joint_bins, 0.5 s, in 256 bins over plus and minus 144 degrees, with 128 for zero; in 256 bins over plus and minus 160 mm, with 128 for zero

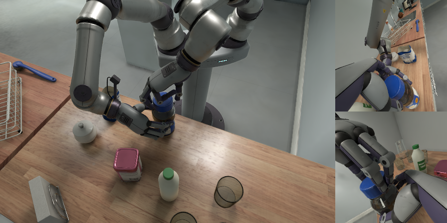R joints 26 43 72 46 73 -46, 511 -283 86, -35 77 -53, 92 38 -6, 68, tips 16 6 137, 26 92 138, 6 89 138, -15 85 134. L joints -46 68 35 10 63 -43, 505 -272 164, 1 0 -100, -9 100 0, 70, tips 17 -9 137, 27 -95 138, 6 -96 138, -11 -28 74. Camera 928 -320 654, -61 8 -79, 16 99 -2

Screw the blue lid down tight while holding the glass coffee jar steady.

128 128 128 128 128 128 128 128 128 128 128 128 128 128 128 128 128 128 128 124 119 153 106 106 168 177 128 127 128 128 131 128 128 131 128 128 126 135
